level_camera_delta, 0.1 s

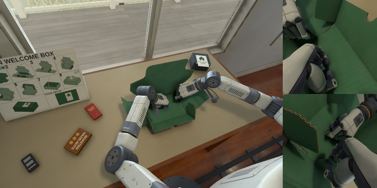R 294 737 537, -13 93 34, -94 0 -35, 0, tips 18 37 106, 20 51 108, 6 46 61, -10 43 56, -22 42 51. L 176 780 465, 1 100 2, -94 1 -35, 7, tips 17 -31 103, 18 -64 104, 6 -43 71, -9 -41 63, -21 -40 57. Base. Camera 775, 7 80 59, 100 -9 0

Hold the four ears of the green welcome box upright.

R500510503499500499500t501511495i501489493m500499501r500500500l500500500 L496504497498500501506t500504503i499498504m500500500r500500500l500500500 B500500500
